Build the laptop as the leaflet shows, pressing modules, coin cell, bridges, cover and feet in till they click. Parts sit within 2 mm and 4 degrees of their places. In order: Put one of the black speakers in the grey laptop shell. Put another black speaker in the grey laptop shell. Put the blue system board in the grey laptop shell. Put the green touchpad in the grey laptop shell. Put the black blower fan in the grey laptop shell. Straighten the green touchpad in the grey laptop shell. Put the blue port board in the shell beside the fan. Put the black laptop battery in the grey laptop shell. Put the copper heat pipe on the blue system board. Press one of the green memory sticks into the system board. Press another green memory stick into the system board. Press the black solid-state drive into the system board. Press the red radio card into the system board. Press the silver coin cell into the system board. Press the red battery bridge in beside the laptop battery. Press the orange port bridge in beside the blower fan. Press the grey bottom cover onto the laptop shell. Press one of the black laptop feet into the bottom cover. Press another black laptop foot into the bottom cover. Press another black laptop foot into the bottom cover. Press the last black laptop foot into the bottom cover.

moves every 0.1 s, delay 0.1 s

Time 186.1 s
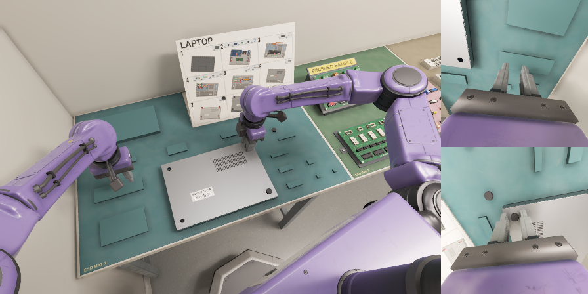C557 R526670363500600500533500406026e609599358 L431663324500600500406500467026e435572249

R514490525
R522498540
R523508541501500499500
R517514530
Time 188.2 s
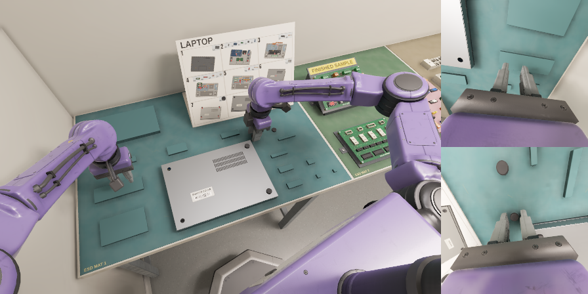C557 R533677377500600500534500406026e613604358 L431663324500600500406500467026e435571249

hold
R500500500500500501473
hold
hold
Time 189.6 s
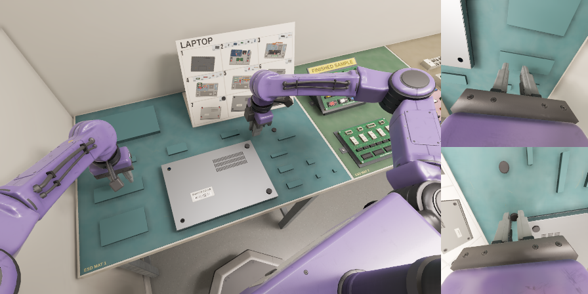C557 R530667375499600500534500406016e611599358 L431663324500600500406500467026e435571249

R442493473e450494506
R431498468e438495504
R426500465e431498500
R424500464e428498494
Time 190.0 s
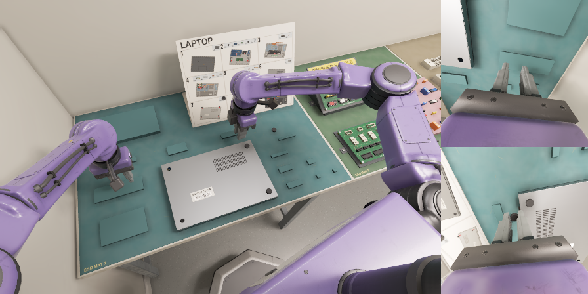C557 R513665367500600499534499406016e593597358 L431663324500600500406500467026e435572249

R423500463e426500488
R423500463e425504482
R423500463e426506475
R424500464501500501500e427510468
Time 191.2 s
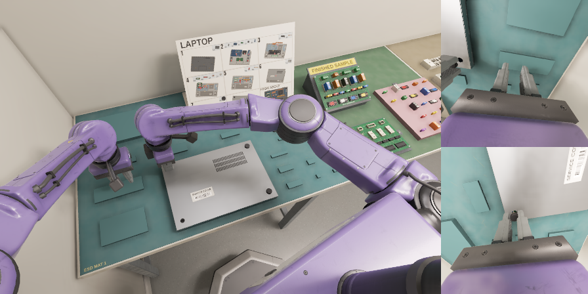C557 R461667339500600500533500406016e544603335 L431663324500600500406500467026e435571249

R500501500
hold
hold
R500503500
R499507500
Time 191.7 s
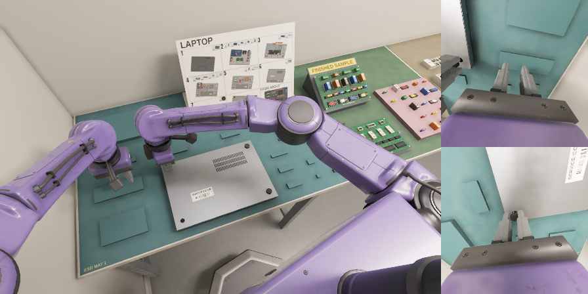C557 R461667339500600500533500406016e544603335 L431663324500600500406500467026e435571249

R499513499
R500517499
R500519499500500501500
R500518500
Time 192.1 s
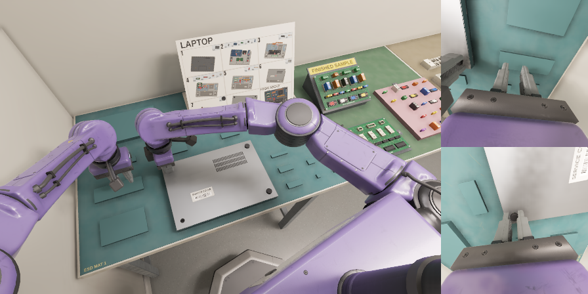C557 R461671339500600500533500406016e544605335 L431663324500600500406500467026e435571249

R500518500
hold
R500517500
hold
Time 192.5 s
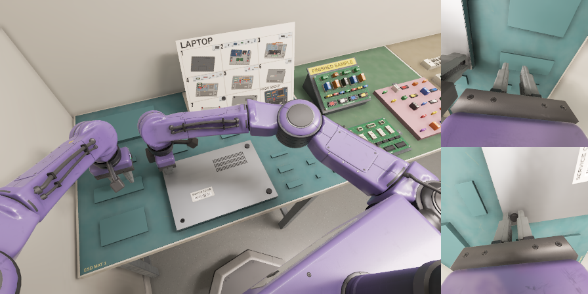C557 R461672339499600500533501405017e544605335 L432663324500600500406500467026e435571249

R500512500500499499500
R500508500
R500504500
R500500500e500502501
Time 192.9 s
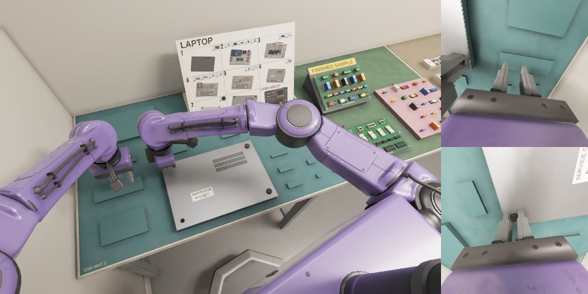C557 R461672339500600501533501406016e544605335 L432663324500600500406500467026e435571249

R500499500
hold
hold
hold
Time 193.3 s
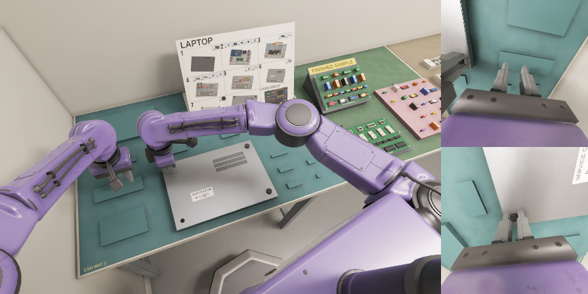C557 R461672339500600501534501406016e544605335 L431663324500600500406500467026e435572249

hold
R500499500500500500510
hold
hold
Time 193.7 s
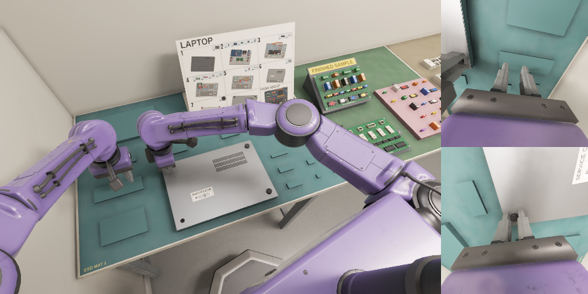C557 R461672339500600501533501406026e544605335 L431663324500600500406500467026e435572249

hold
R500499500
R500495500
R500490500
R501486500
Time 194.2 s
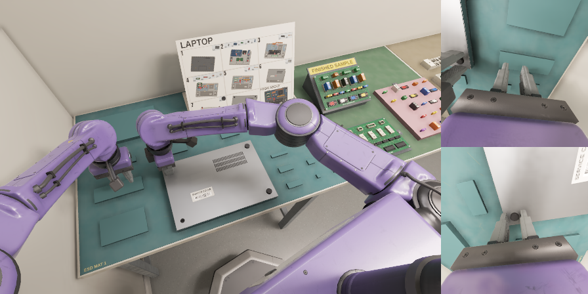C557 R461670339500600501534501406026e544604335 L431663324500600500406500467026e435572249

R503484501500501500500
R510488503500505500500
R518493507499509500500
R533498515500516500500e532490526
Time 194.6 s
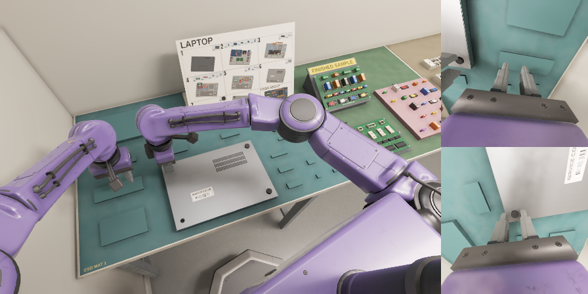C557 R464666341500600501528501404026e547601337 L431663324500600500406500467026e435572249

R547500522499522500500
R562500528500529500500
R571499531499533500500e566480533
R577499533499536500500e571480528
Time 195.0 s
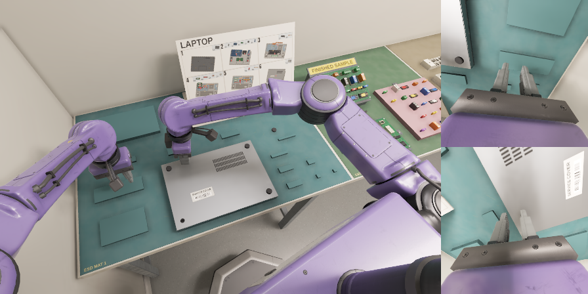C557 R480666349499600501501501400026e563595349 L431663324500600500406500467026e435571249

R579500533499537499500e572482521
R579501534499538499500e571486515
R579501534499538499500e571487508
R579500534499538499500e570490503
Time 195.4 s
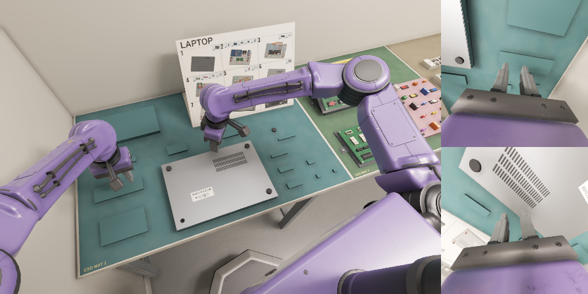C557 R508666363499600500455500411026e587590356 L431663324500600500406500467026e435571249

R579500534500538499500e568493498
R579500534500537499500e567495493
R578500534500537499500e564499489
R574500533499535499500e560502486
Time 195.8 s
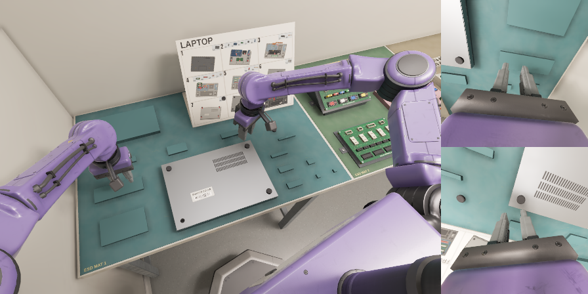C557 R533666375499600500422500437026e609588356 L431663324500600500406500467026e435572249

R568501530499533499500e553505485
R556503524499527499500
R543506519500521499500
R527509512500513499500
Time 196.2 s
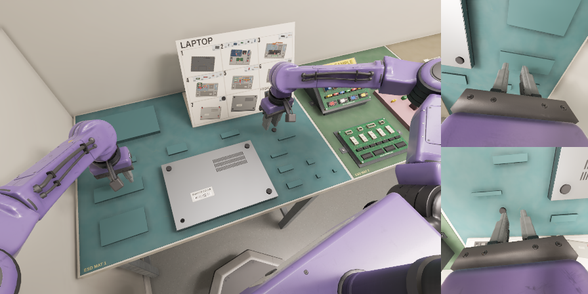C557 R551667384500600500407499463026e624590352 L431663324500600500406500467026e435571249

R514512507
R506514503
R502514501
R501510500
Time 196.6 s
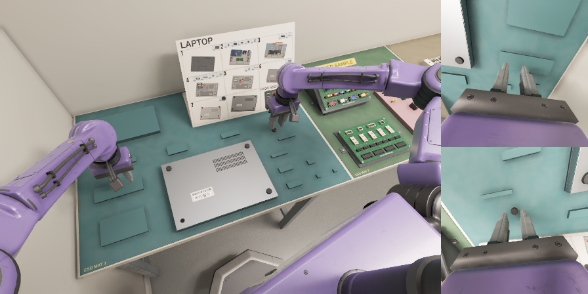C557 R553671385500600499406500466026e626591352 L431663324500600500406500467026e435571249

R500506500
hold
hold
hold
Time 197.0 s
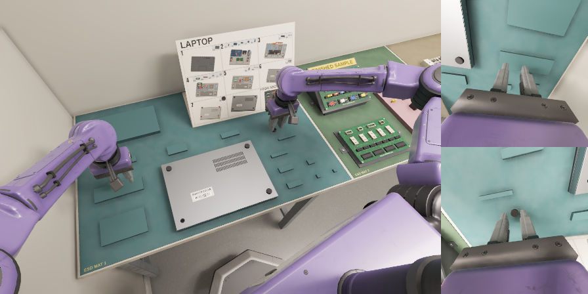C557 R553673385500600500406500466026e626592352 L431663324500600500406500467026e435571249

R500501500
R500503499501500500500
R500507499
R500511499
R500512500
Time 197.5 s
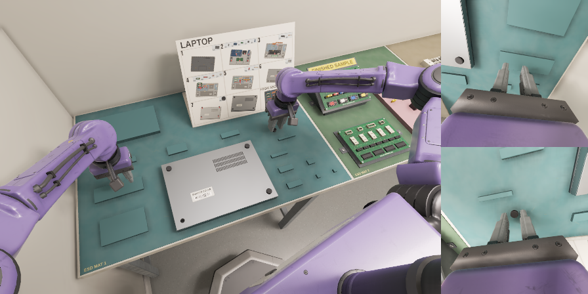C557 R553675385500600500406500466026e626592352 L431663324500600500406500467026e435571249

R500510500
hold
hold
hold
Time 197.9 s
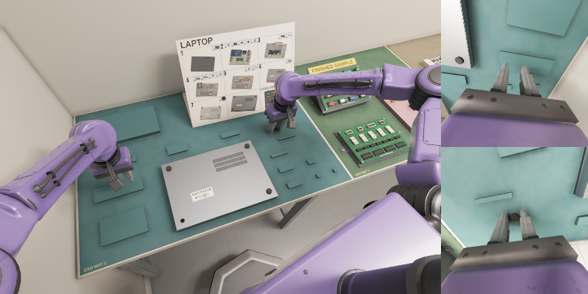C557 R553677385500600500406500466026e625593352 L431663324500600500406500467026e435571249

R500500500500500500473
hold
hold
hold
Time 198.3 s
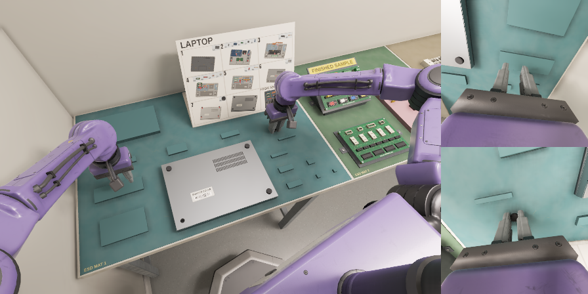C557 R553677385500600500406500466016e625593352 L431663324500600500406500467026e435571249

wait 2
R500494500
R500487500e504499498
R500478499
R499472498
R495473494
